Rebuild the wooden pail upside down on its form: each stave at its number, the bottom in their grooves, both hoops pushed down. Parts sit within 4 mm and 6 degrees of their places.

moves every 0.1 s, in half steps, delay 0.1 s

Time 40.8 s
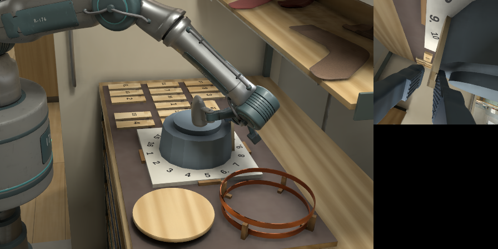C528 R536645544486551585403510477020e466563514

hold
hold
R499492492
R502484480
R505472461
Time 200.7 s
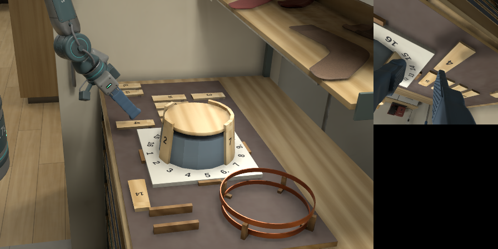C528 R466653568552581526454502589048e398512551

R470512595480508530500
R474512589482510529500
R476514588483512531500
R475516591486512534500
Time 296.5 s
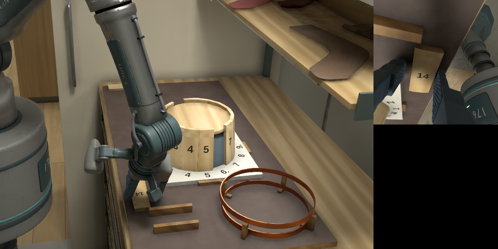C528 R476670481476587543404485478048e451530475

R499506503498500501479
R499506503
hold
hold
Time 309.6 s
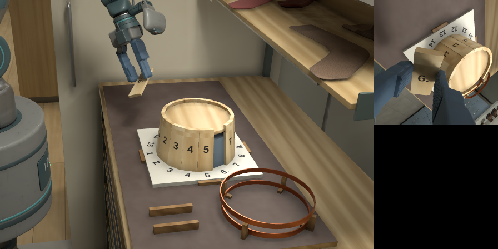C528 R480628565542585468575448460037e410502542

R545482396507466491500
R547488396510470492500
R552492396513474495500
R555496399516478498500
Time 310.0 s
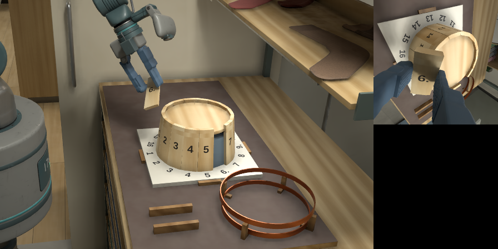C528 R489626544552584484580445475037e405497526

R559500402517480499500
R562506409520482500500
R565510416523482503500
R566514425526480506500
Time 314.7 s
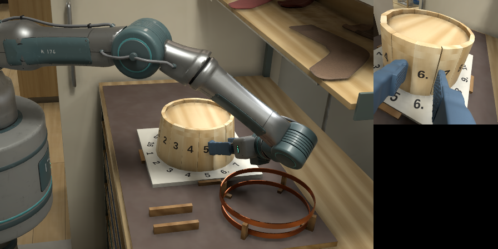C528 R534653517456546577588505547045e480580487

hold
hold
R504494490
R510490478500504500472
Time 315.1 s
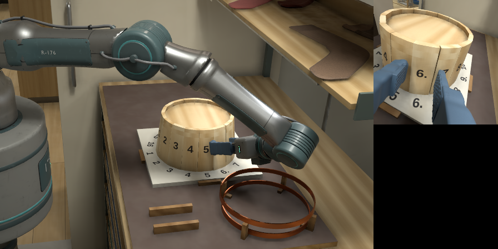C528 R535653517456546577588505547045e480581487

R512486471499514503500
R505482472495524504500
R502482473494534507500
R499486472495538509500
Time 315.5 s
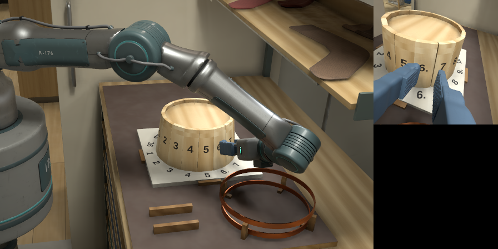C528 R537650511464546581593508536018e479580483

R501490476495540509500
R501492478492538508500
R499494487493524505500
hold
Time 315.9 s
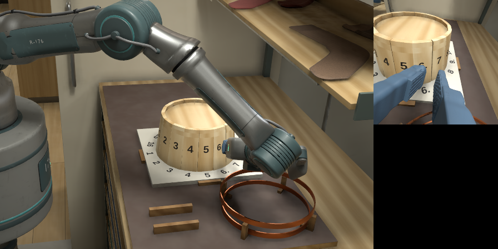C528 R538649506484548587598514510017e474567478

R499498503
hold
hold
hold
R498496494497516503500
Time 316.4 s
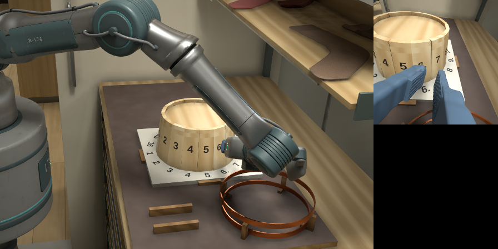C528 R538649506485548586598515509017e473565477

R501494487496532506500
R500492480495540509500
R501496482493540509500
R503498486492540508500
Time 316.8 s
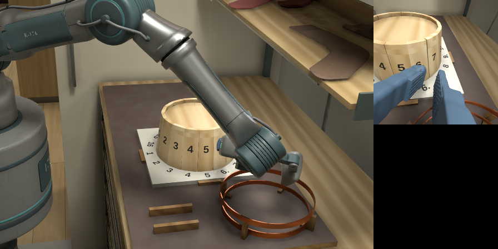C528 R539648504498549587598518491017e469557476

R503498486492540508500
R500498485490540508500
R499500483490538508500
R499500483490538508500
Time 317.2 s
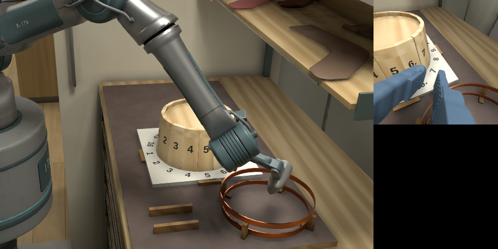C528 R540648500519554582590523463017e464547475

R499502483490538508500
R500500485489540509500
R498500486488540507500
R496500484488538507500
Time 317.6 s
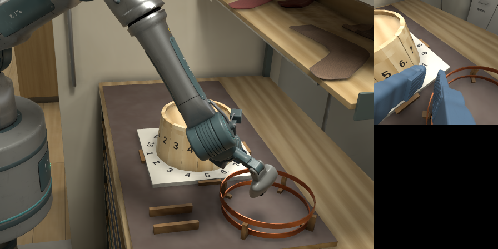C528 R540649497537561570575525439017e459538477

R496502484486538508500
R498502484486538508500
R496502484484538509500
R495502483484536509500
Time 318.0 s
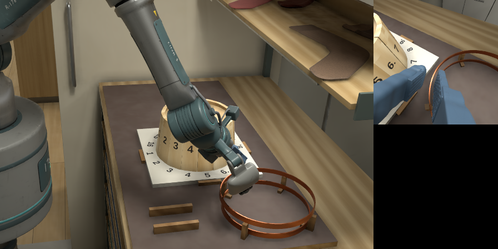C528 R540650493550568553554522419017e454529481

R495500483484536509500
R495500483484536509500
R494498481482536510500
R492498482482536510500
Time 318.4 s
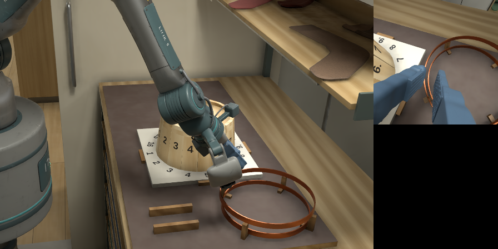C528 R540650489557576531530516406017e450523487

R492498482480536510500
R491500480481536512500
R491500480483536511500
R491500480485536511500
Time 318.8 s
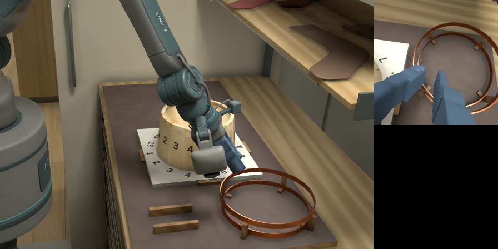C528 R539651485556583507505505400017e448520494

R491498478486536512500
R489498479488536514500
R486498478489536515500
R488498477492538516500
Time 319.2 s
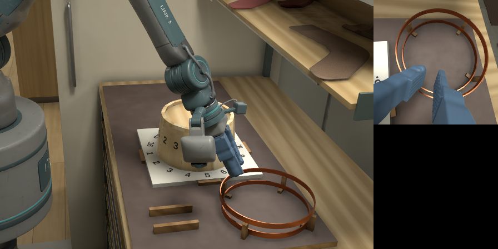C528 R537651480548587486479495402017e449519500

R488498477494538518500
R487500475499538518500
R485500474501536517500
R487500473504536516500
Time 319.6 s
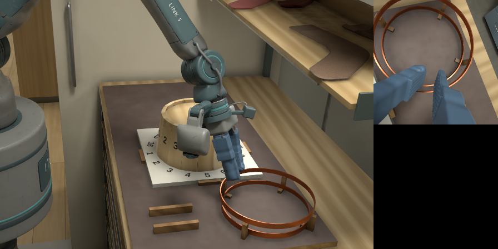C528 R535651475531591472455488411017e451521502

R485500474507536517500
R487500473511536517500
R487502473513536516500
R487504473517534515500
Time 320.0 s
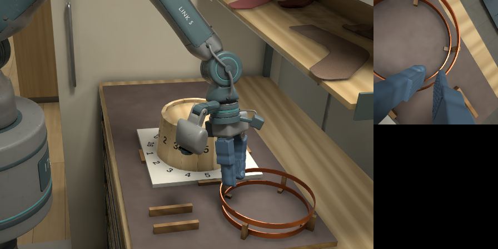C528 R533652470513595471436486425017e455525499

R487504473519534514500
R487504473521532513500
R488506472522530512500
R491506478519524509500
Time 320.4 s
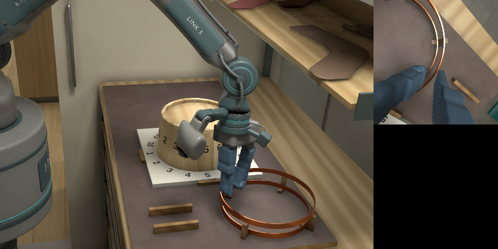C528 R530653464497598483421487440017e458531493

R494506485516518506500
R495502493
hold
R496496502500500500500
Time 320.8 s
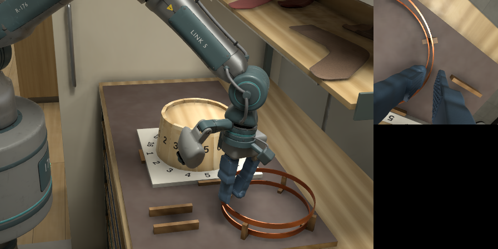C528 R529655460491599495414489450017e460535487

hold
hold
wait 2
R498498501
hold
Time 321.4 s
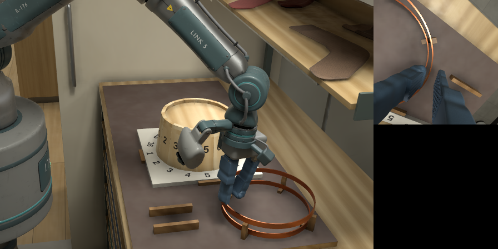C528 R529655460491599495414489450017e460535487

R497498499
hold
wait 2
R501516502
R503534501
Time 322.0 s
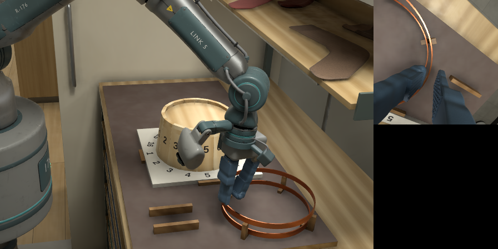C528 R529655460491599495414489450017e460535486

R503546501
R501538502
R502524504
R502512506
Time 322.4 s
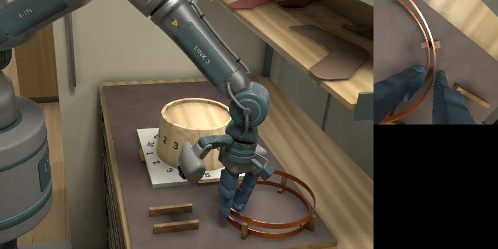C528 R530664460490599495414489450017e464540486

R502504504
R499500503
hold
R498496501500500500482
hold
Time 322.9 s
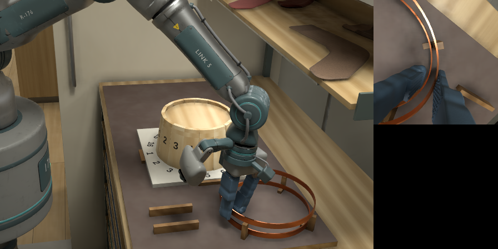C528 R531665460491599495414489450017e465542486

hold
hold
hold
hold
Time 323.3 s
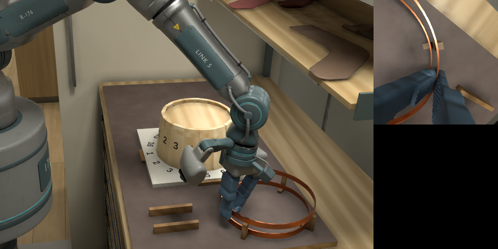C528 R531665460490599495414489450002e465542486

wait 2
R499486503
R497472503
R491448515500498496500
R482432529501494493500
